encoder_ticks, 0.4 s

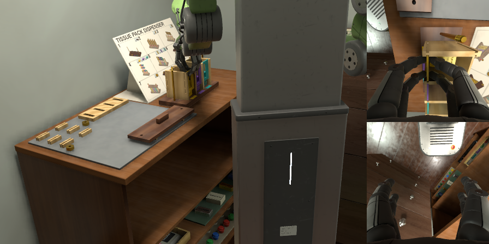R joints -17 -55 53 115 119 149 46, 261 -143 149, 0 0 -100, 0 100 0, 126, tips 18 -74 147, 18 74 147, -18 74 147, -18 -74 147. L joints 5 -2 52 57 130 136 1, 528 232 133, 0 -1 -100, 55 84 -1, 2, tips 19 8 147, 18 -10 146, -18 -9 147, -18 9 147. Torso joints 764. Base. Camera -1165 266 672, 91 0 -41, -3 -100 -7
1856,1422,2653,3356,3403,3741,2573,126,18,-74,147,18,74,147,-18,74,147,-18,-74,147,2102,2024,2640,2697,3524,3593,2062,2,19,8,147,18,-10,146,-18,-9,147,-18,9,147,764,0,0,2048

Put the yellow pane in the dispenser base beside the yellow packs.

1856,1421,2653,3357,3403,3741,2573,126,18,-74,147,18,74,147,-18,74,147,-18,-74,147,2102,2023,2640,2697,3524,3592,2063,18,19,16,147,18,-18,146,-18,-17,146,-18,17,146,764,0,0,2048
